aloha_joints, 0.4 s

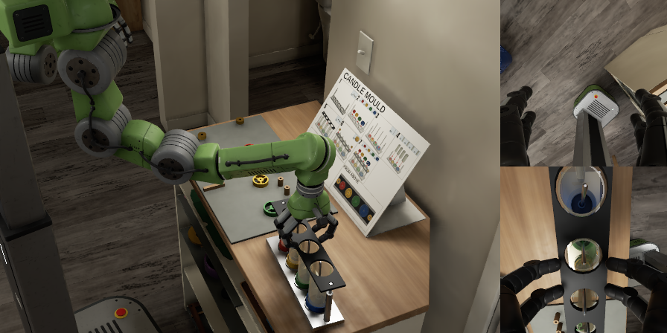R joints 44 0 58 49 128 137 -81, 413 -519 136, -1 0 -100, -97 25 1, 50, tips 19 -33 134, 18 33 134, -18 33 134, -18 -33 133. L joints 45 -21 93 45 105 165 -173, 363 478 249, 0 0 -100, 61 -79 0, 126, tips 18 74 147, 18 -74 147, -18 -74 147, -18 74 147. Torso joints 836. Base. Camera -302 -1359 1200, 44 66 -61, 83 -55 0
[0.785, -0.359, 1.629, 0.792, 1.827, 2.880, -3.011, 1.00, 0.018, 0.074, 0.147, 0.018, -0.074, 0.147, -0.018, -0.074, 0.147, -0.018, 0.074, 0.147, 0.765, -0.002, 1.015, 0.849, 2.232, 2.389, -1.415, 0.40, 0.019, -0.033, 0.134, 0.018, 0.033, 0.134, -0.018, 0.033, 0.134, -0.018, -0.033, 0.133, 0.836, 0.000, 0.000, 0.000]

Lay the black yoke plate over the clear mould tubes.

[0.785, -0.359, 1.629, 0.792, 1.827, 2.880, -3.011, 1.00, 0.018, 0.074, 0.147, 0.018, -0.074, 0.147, -0.018, -0.074, 0.147, -0.018, 0.074, 0.147, 0.765, 0.006, 0.946, 0.872, 2.283, 2.316, -1.364, 0.28, 0.019, -0.026, 0.132, 0.018, 0.024, 0.130, -0.018, 0.024, 0.130, -0.018, -0.023, 0.131, 0.836, 0.000, 0.000, 0.000]
